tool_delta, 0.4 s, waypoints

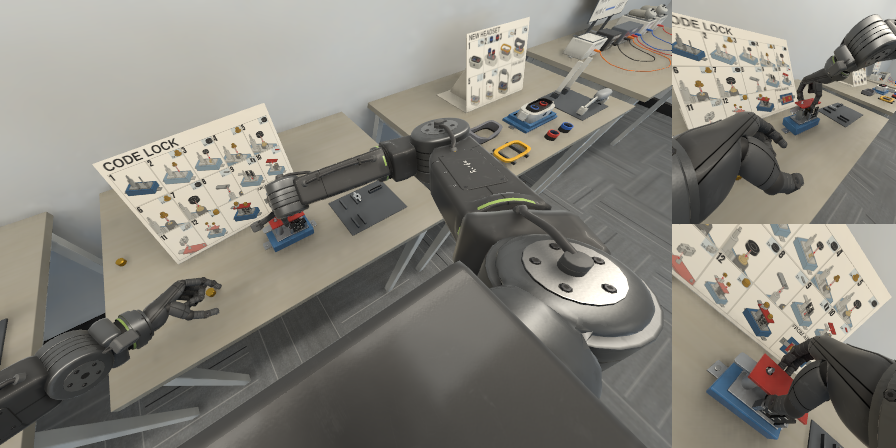R -145 520 377, 5 100 3, -53 0 85, 32, tips 13 16 104, 19 61 105, 5 62 105, -8 35 47, -18 35 43. L -254 495 150, 75 64 15, 19 0 -98, 25, tips 13 -14 104, 13 -66 106, 5 -36 62, -9 -34 56, -18 -33 50. Base. Camera 619, 0 83 56, 100 0 0

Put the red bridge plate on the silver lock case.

R500500505500500500486t502523493i499488497m499488497r500499501l500500500 L500500500500500500501t500500500m500500500r500500499l500500500 B500500500
